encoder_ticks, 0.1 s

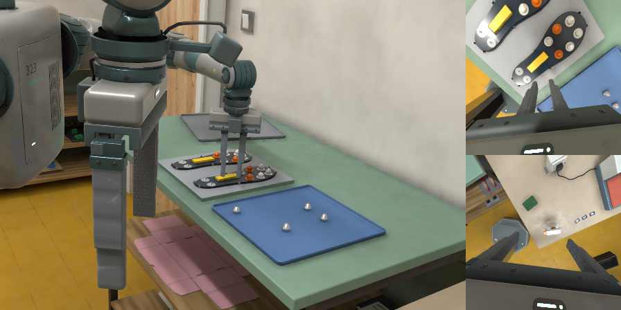R joints 4 125 3 122 -56 78 -152, 394 -455 321, 0 0 -100, 0 -100 0, 128. L joints 69 67 -75 125 -99 91 -31, 469 355 62, -1 0 -100, 100 4 -1, 30. Torso joints 720. Base. Camera 503 -920 595, -2 93 -36, 100 5 7
2095,3469,2081,3441,1408,2933,322,128,2836,2807,1189,3470,921,3084,1698,30,720,0,0,2048

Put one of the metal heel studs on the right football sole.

2095,3469,2081,3441,1408,2933,322,128,2824,2759,1209,3475,914,3102,2120,30,720,0,0,2048
